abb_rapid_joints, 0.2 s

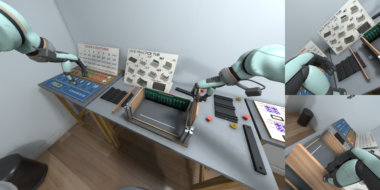R joints 96 74 -73 103 138 -68 -10, 502 -152 218, 1 0 -100, 26 96 0, 2, tips 13 31 105, 20 45 106, 5 46 105. L joints 80 106 -38 123 124 -95 74, 433 326 324, 0 0 -100, -100 0 0, 40, tips 12 -13 105, 20 -66 105, 6 -66 105. Torso joints 207. Base. Camera 170 18 515, 72 17 -67, 20 -98 -3
T_ROB_R: MoveAbsJ [96.1,74.3,-72.5,103.5,137.8,-68.1,-9.8], vmax, fine, tool0;
T_ROB_R: g_MoveTo 1.5;
T_ROB_R: Set_thumb [13.5,31.4,104.9];
T_ROB_R: Set_index [20.3,45.5,105.8];
T_ROB_R: Set_middle [4.9,45.7,105.1];
T_ROB_L: MoveAbsJ [79.8,106.0,-37.6,122.9,124.4,-94.8,73.6], vmax, fine, tool0;
T_ROB_L: g_MoveTo 40.0;
T_ROB_L: Set_thumb [12.5,-13.1,104.6];
T_ROB_L: Set_index [20.2,-65.6,105.1];
T_ROB_L: Set_middle [5.6,-65.9,105.4];
Set_torso [206.9];
Set_base [0.0,0.0,0.0];

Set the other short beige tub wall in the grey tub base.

T_ROB_R: MoveAbsJ [94.9,74.0,-72.2,102.8,138.5,-67.9,-11.4], vmax, fine, tool0;
T_ROB_R: g_MoveTo 0.0;
T_ROB_R: Set_thumb [15.2,42.7,100.9];
T_ROB_R: Set_index [18.7,38.9,103.4];
T_ROB_R: Set_middle [4.8,40.7,102.7];
T_ROB_L: MoveAbsJ [79.8,106.0,-37.6,122.9,124.4,-94.9,73.7], vmax, fine, tool0;
T_ROB_L: Set_thumb [12.6,-12.9,104.6];
T_ROB_L: Set_index [20.1,-65.6,105.1];
T_ROB_L: Set_middle [5.5,-66.0,105.3];
Set_base [0.0,0.1,0.0];
